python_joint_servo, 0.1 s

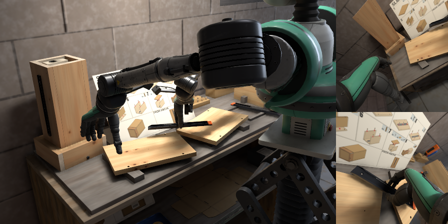R joints 88 12 -108 97 -121 100 -41, 435 -19 928, -1 -1 -100, 63 -78 0, 23, tips 15 27 124, 24 65 126, 6 65 125, -10 43 56, -22 42 51. L joints 35 111 -47 122 98 -34 2, 395 398 1040, -1 -1 -100, -97 26 1, 96, tips 15 12 123, 21 -106 124, 4 -106 125, -13 -107 122, -28 -104 102. Torso joints 339. Base. Camera -207 944 1454, 54 -75 -38, -82 -58 -3
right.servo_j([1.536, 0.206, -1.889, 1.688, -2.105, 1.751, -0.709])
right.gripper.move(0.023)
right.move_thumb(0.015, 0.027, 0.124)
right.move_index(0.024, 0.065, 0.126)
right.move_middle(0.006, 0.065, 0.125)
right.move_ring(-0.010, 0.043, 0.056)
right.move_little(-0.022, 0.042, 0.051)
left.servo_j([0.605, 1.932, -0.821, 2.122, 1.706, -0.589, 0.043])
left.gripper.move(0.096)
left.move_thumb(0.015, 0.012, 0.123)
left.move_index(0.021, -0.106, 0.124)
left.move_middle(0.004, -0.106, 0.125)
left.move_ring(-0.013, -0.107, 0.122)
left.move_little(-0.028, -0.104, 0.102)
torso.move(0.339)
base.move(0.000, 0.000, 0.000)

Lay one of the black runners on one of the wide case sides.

right.servo_j([1.530, 0.066, -1.882, 1.554, -2.119, 1.701, -0.806])
right.gripper.move(0.008)
right.move_thumb(0.016, 0.037, 0.122)
right.move_index(0.023, 0.059, 0.125)
right.move_middle(0.006, 0.060, 0.123)
right.move_ring(-0.011, 0.043, 0.055)
left.servo_j([0.605, 1.932, -0.822, 2.122, 1.707, -0.588, 0.042])
